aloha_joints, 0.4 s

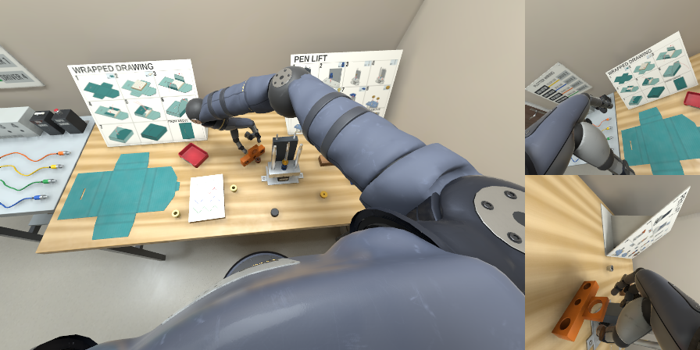R joints 83 -2 -123 49 -95 107 -72, 540 -147 86, -52 -25 -82, 36 -93 5, 35, tips 15 12 124, 16 81 125, 6 43 74, -10 40 66, -22 39 60. L joints 92 66 -53 107 78 -98 36, 508 343 458, 0 0 -100, -100 0 0, 96, tips 15 12 123, 23 -106 124, 6 -106 125, -10 -40 66, -21 -39 59. Torso joints 749. Base. Head -21 61. Camera 111 -23 643, 46 -18 -87, -36 -93 0
[1.603, 1.155, -0.927, 1.869, 1.365, -1.707, 0.623, 1.00, 0.015, 0.012, 0.123, 0.023, -0.106, 0.124, 0.006, -0.106, 0.125, -0.010, -0.040, 0.066, -0.021, -0.039, 0.059, 1.441, -0.032, -2.149, 0.852, -1.654, 1.874, -1.252, 0.37, 0.015, 0.012, 0.124, 0.016, 0.081, 0.125, 0.006, 0.043, 0.074, -0.010, 0.040, 0.066, -0.022, 0.039, 0.060, 0.749, 0.000, 0.000, 0.000, -0.372, 1.058]

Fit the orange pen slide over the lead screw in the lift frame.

[1.603, 1.155, -0.927, 1.869, 1.366, -1.707, 0.623, 1.00, 0.015, 0.012, 0.123, 0.023, -0.106, 0.124, 0.005, -0.106, 0.125, -0.010, -0.040, 0.067, -0.021, -0.039, 0.060, 1.362, -0.038, -2.083, 0.788, -1.756, 1.870, -1.267, 0.37, 0.015, 0.012, 0.124, 0.016, 0.082, 0.125, 0.006, 0.043, 0.074, -0.010, 0.040, 0.067, -0.021, 0.039, 0.059, 0.749, 0.000, 0.000, 0.000, -0.370, 1.057]
